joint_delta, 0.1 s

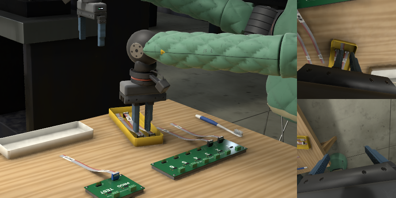R joints 116 63 -102 104 -76 98 -139, 729 -418 186, 0 0 -100, 0 -100 0, 110. L joints 100 26 -98 90 98 -86 138, 832 12 43, 0 0 -100, 96 -27 0, 21. Torso joints 462. Camera 1550 973 511, -58 -75 -31, -80 60 4

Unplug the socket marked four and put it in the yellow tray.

R501500500500501501501500 L523532503539516490546509 T499
